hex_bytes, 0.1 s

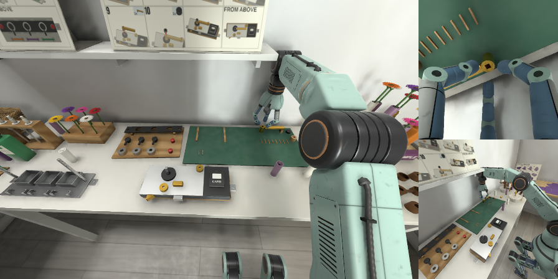R 255 404 513, 0 100 0, -50 0 86, 31, tips 0 -23 146, 20 12 146, -20 12 146. Base. Head 3 45. Camera 468, 0 71 70, 100 0 0

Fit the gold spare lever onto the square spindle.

7FE7FF8148067F4813C75800800800800800800800800800800800800800800
